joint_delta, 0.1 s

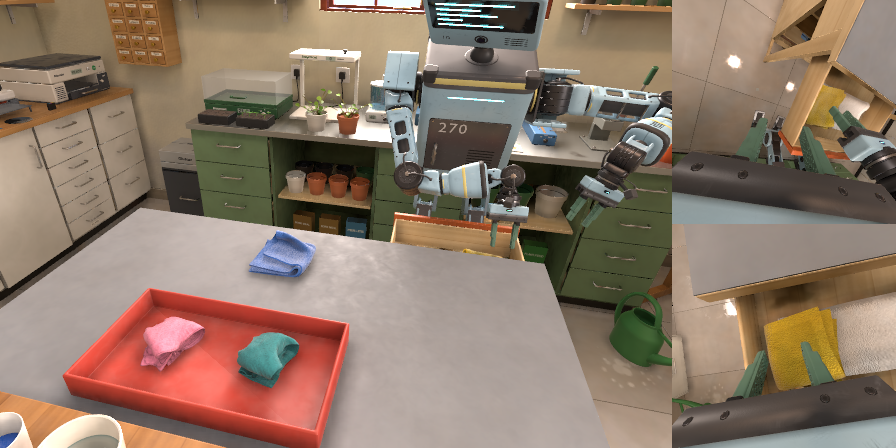R joints 64 -9 -79 91 17 -102 80, 378 136 791, 38 2 -93, 5 -100 0, 47. L joints 123 93 -119 133 -92 58 -133, 335 339 884, 13 -35 -93, 16 -92 36, 46. Torso joints 435. Base. Camera 1543 -146 1476, -85 -18 -50, -22 98 2

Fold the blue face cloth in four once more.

R515510531538526463488500 L501500501500500501500500 B500500500
